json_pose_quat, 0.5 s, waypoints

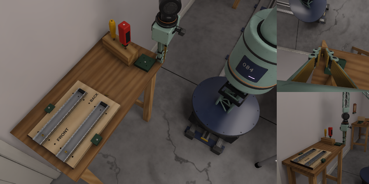R 382 -367 23, 0 0 -100, 96 28 0, 16. Base. Camera 973 46 907, -35 -35 -87, -70 71 0
{"arm": {"position": [0.382, -0.367, 0.023], "rotation": [0.000, 0.599, 0.801, 0.000], "gripper": 0.016}, "base": [0.000, 0.000, 0.000]}

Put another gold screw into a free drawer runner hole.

{"arm": {"position": [0.382, -0.366, 0.031], "rotation": [0.001, 0.599, 0.801, 0.000], "gripper": 0.005}}
